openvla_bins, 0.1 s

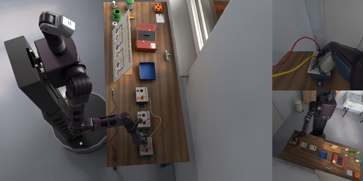R 65 301 1423, 72 31 62, -10 93 -36, 0, tips 15 28 90, 16 42 92, 6 38 52, -8 36 47, -19 35 42. Base. Camera 1503, 7 -37 -92

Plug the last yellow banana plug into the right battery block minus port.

128 128 128 128 128 128 0 129 126 128 128 129 129 128 128 129 128 128 129 128 128 129 128 128 128
